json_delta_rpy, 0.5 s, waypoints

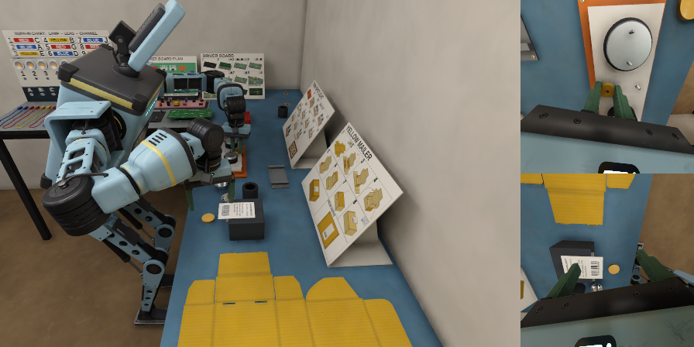R 398 -394 167, -1 -1 -100, -96 -27 1, 102. L 467 101 58, -1 0 -100, -96 27 1, 22. Base. Camera 485 -1066 700, 6 83 -55, 100 -7 1

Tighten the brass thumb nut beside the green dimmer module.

{"right": {"position": {"x": 0.0, "y": 0.1, "z": 0.0}}, "left": {"position": {"x": -0.2, "y": 0.5, "z": 0.0}, "rotation": {"roll": 0.0, "pitch": 0.0, "yaw": -41.6}, "grip": 0.00}, "base": {"forward": 0.0, "left": 0.1, "turn_left": 0.0}}
